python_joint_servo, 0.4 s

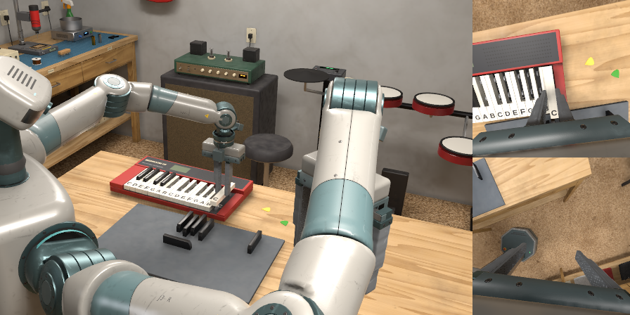R joints 165 72 -128 110 -58 115 -142, 387 -480 1272, 0 0 -100, 0 -100 0, 128. L joints 100 28 -117 64 -72 74 57, 758 273 932, 0 0 -100, 44 -90 0, 21. Torso joints 709. Base. Camera -162 -900 1776, 57 69 -44, 78 -63 2
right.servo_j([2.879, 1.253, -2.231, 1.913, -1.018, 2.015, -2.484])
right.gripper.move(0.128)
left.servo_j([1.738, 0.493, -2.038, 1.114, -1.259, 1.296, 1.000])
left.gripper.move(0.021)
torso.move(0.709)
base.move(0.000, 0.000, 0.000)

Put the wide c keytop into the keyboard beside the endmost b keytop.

left.servo_j([1.714, 0.487, -2.039, 1.101, -1.266, 1.278, 0.996])
left.gripper.move(0.000)
